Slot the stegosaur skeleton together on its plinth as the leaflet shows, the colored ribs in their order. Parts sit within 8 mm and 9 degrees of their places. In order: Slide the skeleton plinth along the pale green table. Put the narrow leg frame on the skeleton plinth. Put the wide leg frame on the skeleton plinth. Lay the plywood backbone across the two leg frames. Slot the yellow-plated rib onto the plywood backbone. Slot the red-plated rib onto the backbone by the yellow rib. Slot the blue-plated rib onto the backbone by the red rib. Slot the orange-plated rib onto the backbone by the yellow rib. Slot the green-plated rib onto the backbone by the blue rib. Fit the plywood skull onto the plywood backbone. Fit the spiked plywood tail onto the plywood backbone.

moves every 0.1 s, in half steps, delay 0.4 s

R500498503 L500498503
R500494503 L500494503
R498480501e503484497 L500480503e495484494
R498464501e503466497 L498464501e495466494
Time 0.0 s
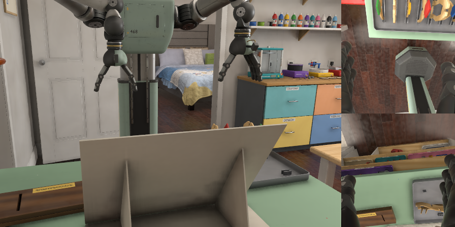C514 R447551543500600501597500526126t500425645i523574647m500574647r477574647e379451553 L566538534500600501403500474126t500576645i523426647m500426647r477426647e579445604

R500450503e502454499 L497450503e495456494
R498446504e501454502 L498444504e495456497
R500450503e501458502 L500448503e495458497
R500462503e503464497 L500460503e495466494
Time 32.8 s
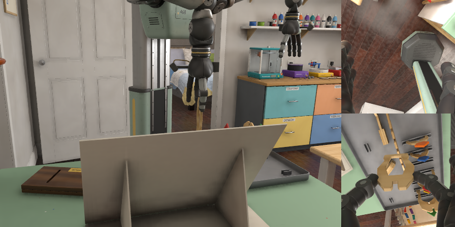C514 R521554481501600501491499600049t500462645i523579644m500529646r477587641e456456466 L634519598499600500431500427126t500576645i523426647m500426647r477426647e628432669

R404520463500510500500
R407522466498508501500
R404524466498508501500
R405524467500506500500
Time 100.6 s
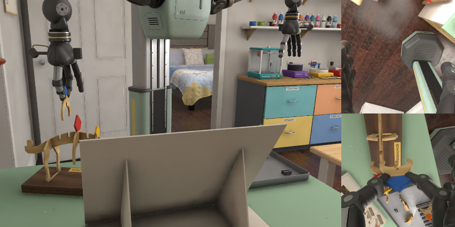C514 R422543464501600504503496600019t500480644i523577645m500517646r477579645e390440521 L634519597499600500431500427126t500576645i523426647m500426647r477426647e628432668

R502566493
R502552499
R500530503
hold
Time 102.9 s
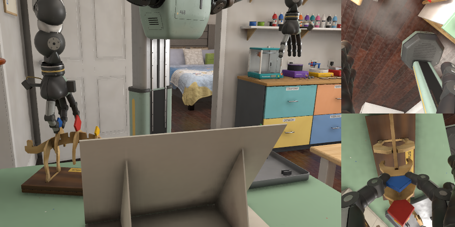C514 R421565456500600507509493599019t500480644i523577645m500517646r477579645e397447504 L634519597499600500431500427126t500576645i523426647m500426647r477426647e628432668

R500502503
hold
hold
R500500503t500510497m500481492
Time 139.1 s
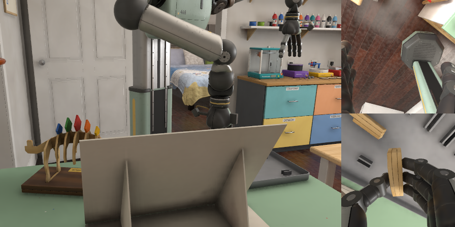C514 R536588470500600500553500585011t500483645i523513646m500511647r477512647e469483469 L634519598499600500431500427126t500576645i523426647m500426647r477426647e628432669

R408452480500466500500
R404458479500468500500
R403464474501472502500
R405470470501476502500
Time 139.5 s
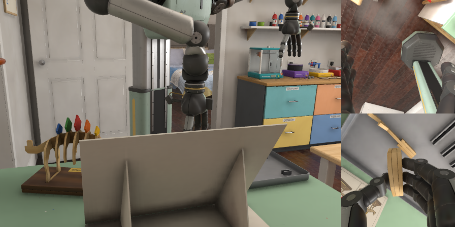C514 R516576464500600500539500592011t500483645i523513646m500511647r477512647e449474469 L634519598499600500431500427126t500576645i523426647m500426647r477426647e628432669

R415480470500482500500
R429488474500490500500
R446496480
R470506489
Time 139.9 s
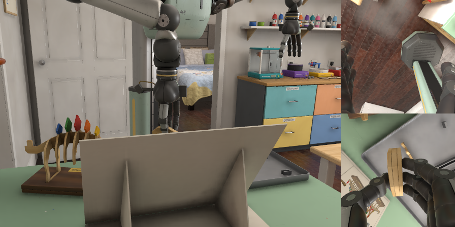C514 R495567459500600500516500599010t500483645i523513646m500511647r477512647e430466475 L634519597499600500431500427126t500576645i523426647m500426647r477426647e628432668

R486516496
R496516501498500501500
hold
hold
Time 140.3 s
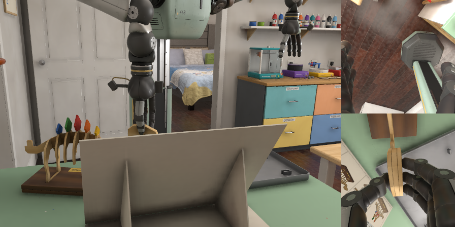C514 R480565453500600501507499600010t500483645i523513646m500511647r477512647e420462481 L634519597499600500431500427126t500576645i523426647m500426647r477426647e628432668

R500498503
hold
hold
hold
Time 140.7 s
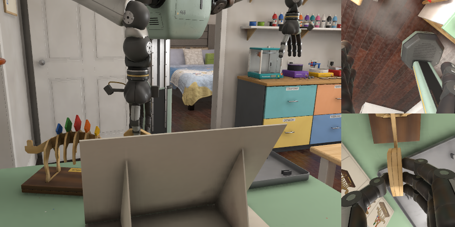C514 R478568452499600500507500600010t500483645i523513646m500511647r477512647e419463481 L634519597499600500431500427126t500576645i523426647m500426647r477426647e628432668

R503498503
hold
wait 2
R498506501503500500500
R497514500
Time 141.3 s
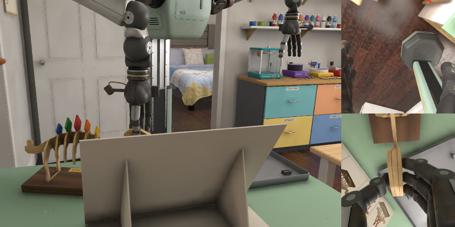C514 R478568452499600500508500600010t500483645i523513646m500511647r477512647e420463481 L634519597499600500431500427126t500576645i523426647m500426647r477426647e628432668

R498518501
R500516503m500487495
R500514503
R498514501
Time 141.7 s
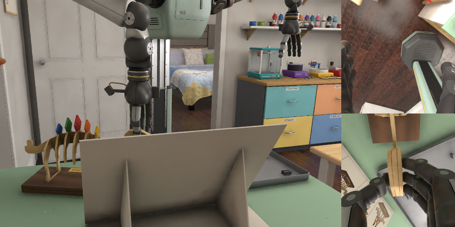C514 R478569452499600501507499600010t500483645i523513646m500511647r477512647e420463481 L634519597499600500431500427126t500576645i523426647m500426647r477426647e628432668

R498514501
R498512501
R500506503
R500502503
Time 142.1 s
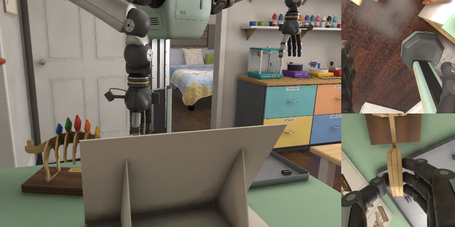C514 R478572452499600502508498600010t500483645i523513646m500511647r477512647e421464480 L634519597499600500431500427126t500576645i523426647m500426647r477426647e628432668

hold
hold
R498498501t500511496i500494498m500490496r500494497
R498496501t500504499i500498499m500497499r500498499
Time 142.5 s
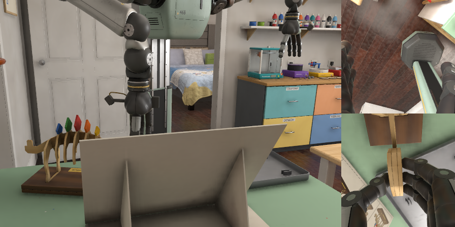C514 R478575452499600502508498600010t500483645i523513646m500511647r477512647e422465479 L634519597499600500431500427126t500576645i523426647m500426647r477426647e628432668

Rt500499500i500501500m500501500r500501500
R500496503
Ri500501500m500501500r500501500
R498494501t500500499i500501500m500501500r500501500
R500480500t500497500i500503500m500503500r500503500
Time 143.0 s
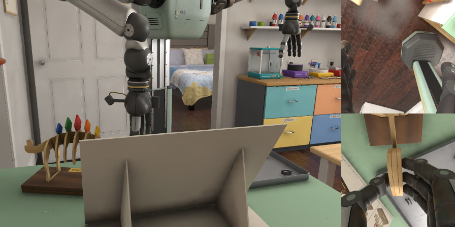C514 R478575452499600502508499600011t500483645i523513646m500511647r477512647e422465479 L634519597499600500431500427126t500576645i523426647m500426647r477426647e628432668

R501466502t500493500i500507500m500508500r500508500
R504462505500504500500t500489500i500510500m500512500r500511500
R511464507500510500500t500488500i500512500m500514500r500513500
R520468512500524500500t500488500i500512500m500514500r500512500
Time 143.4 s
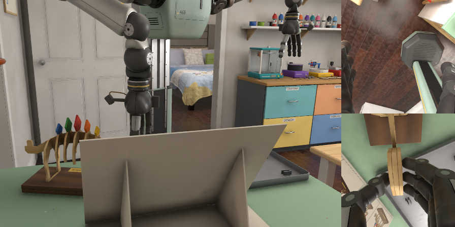C514 R478574452499600502508499600014t500481645i523515647m500513647r477514647e422465480 L634519597499600500431500427126t500576645i523426647m500426647r477426647e628432668

R528470515500540500500t500489500i500511500m500512500r500511500
R535474517500554500500t500493500
R539478519500562500500t500497500
R539486522500564500500e527502483
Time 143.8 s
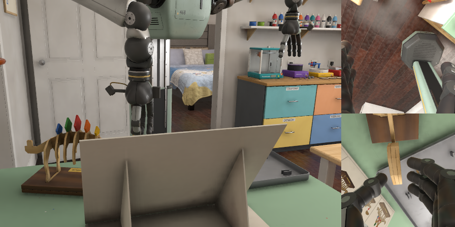C514 R479567452499600501511499599033t500473645i523523647m500523647r477524647e420463480 L634519597499600500431500427126t500576645i523426647m500426647r477426647e628432668

R539492522502564499500e526500484
R536498522502562499500
R534502521500562500500
R532506520500562500500
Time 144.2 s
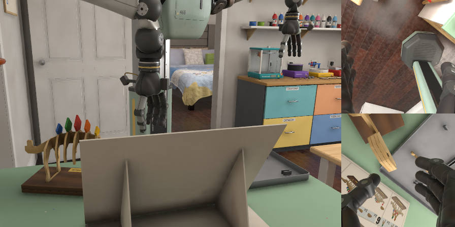C514 R487562456500600501547499589053t500464645i523534647m500534647r477534647e423463479 L634519597499600500431500427126t500576645i523426647m500426647r477426647e628432668

R533510517502564499500
R530516517502564499500
R530518517502564499500
R527520517502564499500
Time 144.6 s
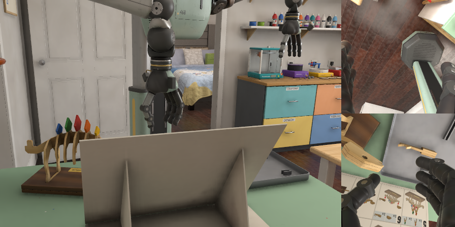C514 R495561460501600502582499558054t500464645i523534647m500535647r477534647e428464476 L634519597499600500431500427126t500576645i523426647m500426647r477426647e628432668

R526522515502564499500
R523524515502564499500
R523528515502564499500
R519528513502562499500e523514494
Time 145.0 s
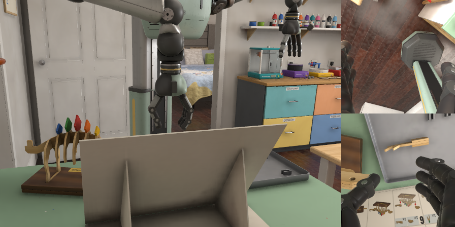C514 R502565464502600502599498514054t500464645i523534647m500535647r477534647e433467474 L634519597499600500431500427126t500576645i523426647m500426647r477426647e628432668

R517530512502562499500e523512494
R516532510502562499500
R516534510502564499500
R514532507502562499500
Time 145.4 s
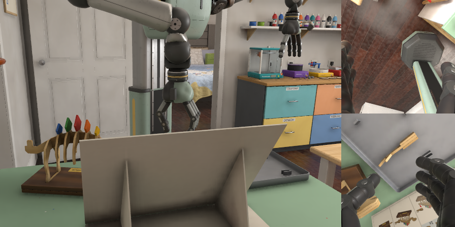C514 R507570467503600502594498466054t500464645i523534647m500535647r477534647e438471472 L634519597499600500431500427126t500576645i523426647m500426647r477426647e628432668

R512536508503562500500
R508536506502558499500
R507534505502546499500
R505534503502526499500
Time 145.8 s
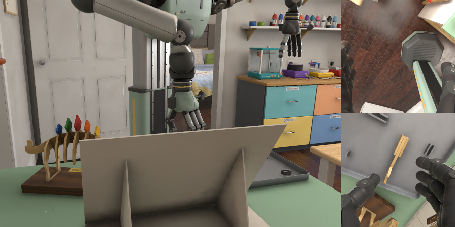C514 R511577468504600502568499427054t500464645i523534647m500535647r477534647e442474471 L634519597499600500431500427126t500576645i523426647m500426647r477426647e628432668

R503532503
R500522503
hold
hold
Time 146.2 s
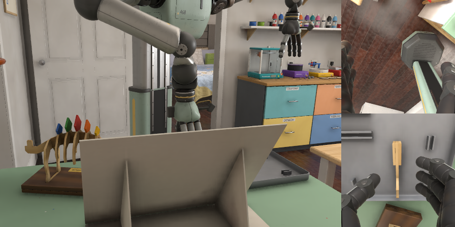C514 R514586470505600502533500405054t500464645i523534647m500535647r477534647e445479472 L634519597499600500431500427126t500576645i523426647m500426647r477426647e628432668

hold
hold
R500510500t500502500i500498500m500497500r500498500
R500524500t500505500i500495500m500494500r500494500
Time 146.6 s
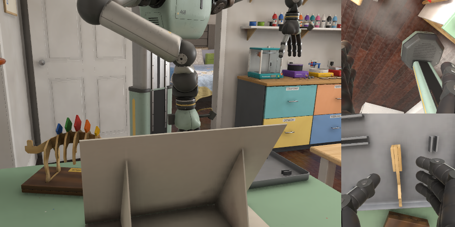C514 R514590470505600502529501404054t500464645i523534647m500535647r477534647e446482472 L634519597499600500431500427126t500576645i523426647m500426647r477426647e628432668

R500534503
R501538502500502500500t500505500i500495500m500494500r500494500e520514499
R500538503t500505500i500495500m500493500r500494500
R501534502t500505500i500495500m500493500r500494500
R500530503t500506500i500495500m500493500r500494500
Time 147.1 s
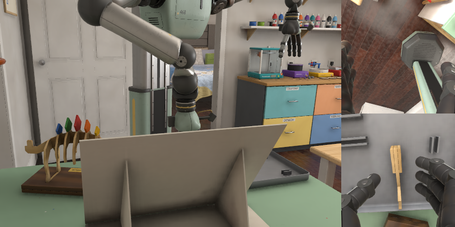C514 R514593470505600502529501404051t500465645i523533647m500533647r477533647e447483472 L634519598499600500431500427126t500576645i523426647m500426647r477426647e628432668

R498522501t500506500i500495500m500493500r500494500
R498512501t500506500i500495500m500493500r500494500
Rt500506500i500495500m500493499r500494500
Rt500506500i500495500m500493499r500494500
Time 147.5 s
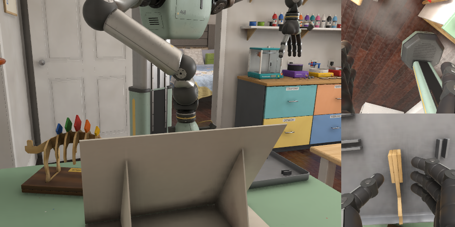C514 R515601470505600503529501404038t500470645i523527647m500525647r477526647e450486472 L634519597499600500431500427126t500576645i523426647m500426647r477426647e628432668

Rt500506500i500495500m500493500r500494500
Rt500506500i500495500m500494500r500494500
Rt500501500i500495500m500499500r500494500
Ri500494500m500500499r500494500
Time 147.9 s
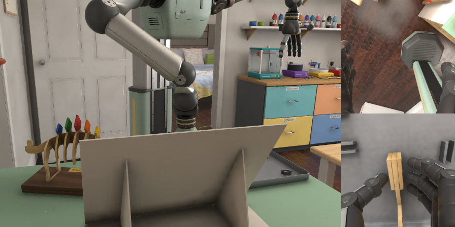C514 R515605470505600502529501404024t500476645i523521647m500517647r477519647e451488473 L634519597499600500431500427126t500576645i523426647m500426647r477426647e628432668

Ri500494500r500494499
Ri500494500r500494499
Rt500505498i500498499m500497499r500498499
R500496503t500512496i500496498m500494498r500497498
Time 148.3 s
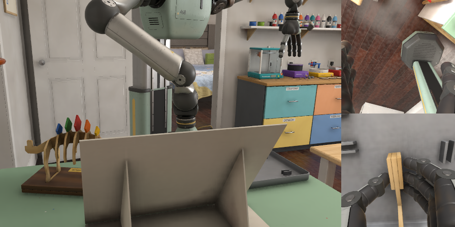C514 R515605470505600502529501404016t500480646i523516647m500514648r477512647e451488473 L634519598499600500431500427126t500576645i523426647m500426647r477426647e628432668

R500482503t500518493i500493496m500491497r500494497
R498466501t500518493i500491496m500491497r500493497
R496462501m500490497
R490466503t500516494r500492497
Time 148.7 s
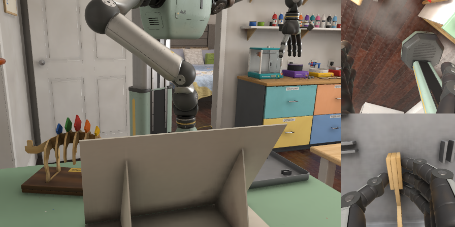C514 R515605470505600502528501404017t500479646i523512648m500514647r477507647e451488473 L634519597499600500431500427126t500576645i523426647m500426647r477426647e628432668

R477468506
R456464510500502500500m500490496
R433456514500504500500
R418452517500504500500
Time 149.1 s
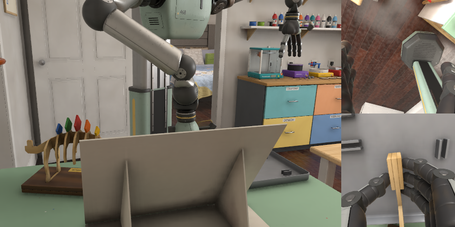C514 R514599470505600502529501404014t500482645i523513647m500513647r477508646e449485472 L634519597499600500431500427126t500576645i523426647m500426647r477426647e628432668

R409448519500506500500
R409446519501506502500
R409446519501508502500
R407448520500508500500
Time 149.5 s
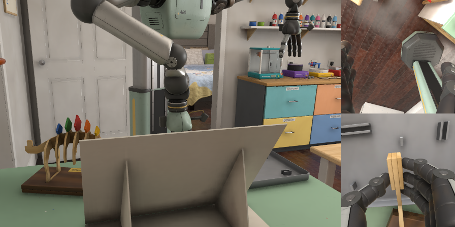C514 R506591472505600502527500404013t500482645i523513647m500513647r477508646e439479474 L634519597499600500431500427126t500576645i523426647m500426647r477426647e628432668

R406448518500508500500
R403446518501508502500
R403448515501510502500e433438569
R404450513500510500500e439444577
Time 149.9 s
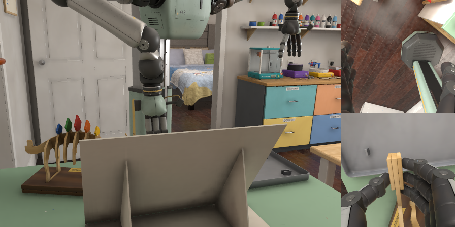C514 R486580475505600502522501403013t500482645i523513647m500513647r477508646e421467481 L634519598499600500431500427126t500576645i523426647m500426647r477426647e628432668

R403452508500510500500
R400456505501512502500
R398462499501512502500
R397468492498512501500
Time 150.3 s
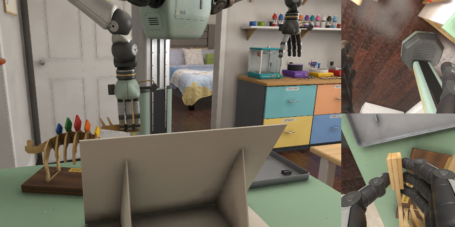C514 R466569478504600501516501401013t500482645i523513647m500513647r477508646e405453494 L634519597499600500431500427126t500576645i523426647m500426647r477426647e628432668

R395478483498514501500
R397488474501514502500e486480540
R399498467501512502500
R400508461498512501500
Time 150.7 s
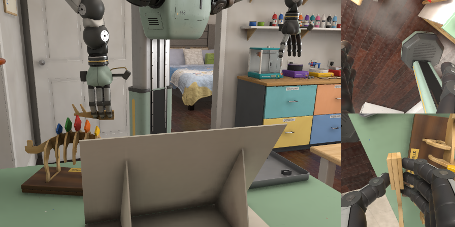C514 R445560479504600501508501400013t500482645i523513647m500513647r477508646e394440511 L634519598499600500431500427126t500576645i523426647m500426647r477426647e628432668

R400516458498512501500
R403522459498510501500
R410526461498508501500
R420528463500506500500
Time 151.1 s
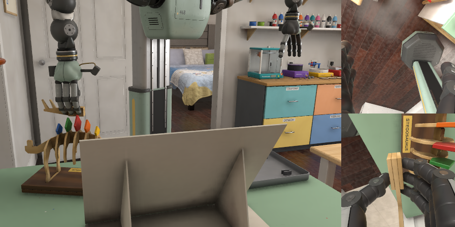C514 R423557473504600501498501400013t500482645i523513647m500513647r477508646e391435521 L634519598499600500431500427126t500576645i523426647m500426647r477426647e628432668

R439526473
R457524483
R478522492
R493520501
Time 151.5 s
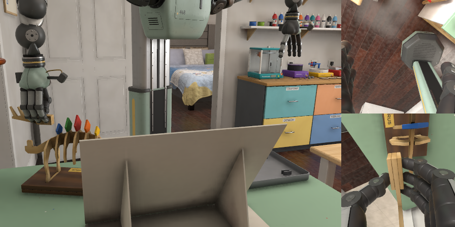C514 R402562464503600500490500400013t500482645i523513647m500513647r477508646e392437518 L634519597499600500431500427126t500576645i523426647m500426647r477426647e628432668

R501510502498500501500
R500502503
hold
hold
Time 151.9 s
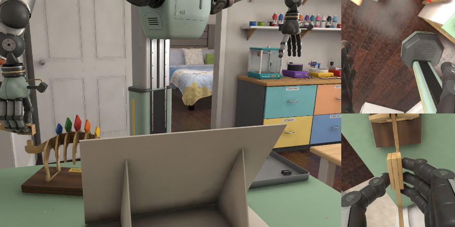C514 R392568459504600500489501401013t500482645i523513647m500513647r477508646e394441513 L634519597499600500431500427126t500576645i523426647m500426647r477426647e628432668

R498504501497500500500
R497510500494500499500
R498514501
R500514500
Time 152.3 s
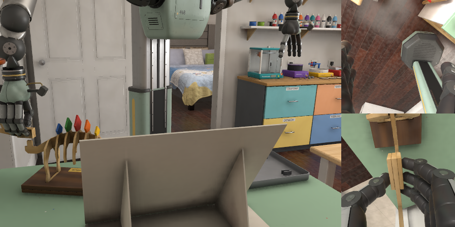C514 R392569459503600500489500401013t500482645i523513647m500513647r477508646e394442512 L634519597499600500431500427126t500576645i523426647m500426647r477426647e628432668

R501516502
R500516503
R500514503t500515494i500491496m500489495r500493497
R500512503
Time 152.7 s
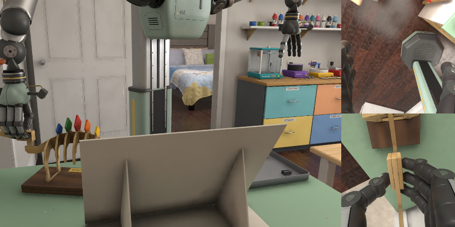C514 R392572458503600497489498401013t500482645i523513647m500513647r477508646e394443512 L634519597499600500431500427126t500576645i523426647m500426647r477426647e628432668

R500508503
hold
R500498503
hold
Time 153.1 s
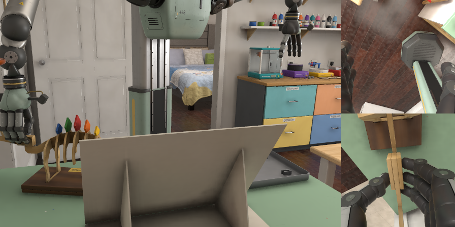C514 R392576458503600497489498401013t500482645i523512647m500513647r477508646e394445510 L634519597499600500431500427126t500576645i523426647m500426647r477426647e628432668

hold
Rt500511496i500493498m500492497r500495498
R500496503t500504499i500498499m500497499r500498499
Rt500499500i500501500m500501500r500501500
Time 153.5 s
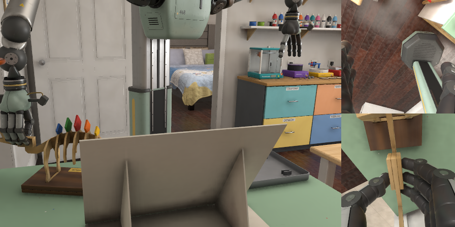C514 R392576458503600497489498401013t500482645i523512646m500513646r477508646e394446509 L634519597499600500431500427126t500576645i523426647m500426647r477426647e628432668

hold
Rt500499500i500501500m500501500r500501500
R500496503m500501500r500501500
Rt500497500i500503500m500503500r500503500
R500494503t500493500i500507500m500507500r500508500
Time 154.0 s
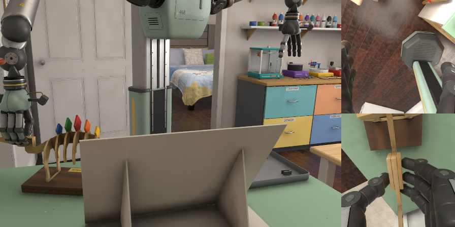C514 R392576458503600497489498401016t500480645i523514647m500514647r477509647e394446510 L634519597499600500431500427126t500576645i523426647m500426647r477426647e628432668

R500484503t500490500i500511500m500510500r500515500
R500470503t500489500i500512500m500512500r500517500
R498456504t500488500i500513500m500512500r500517500e489482527
R499446506t500488500i500513500m500513500r500515500
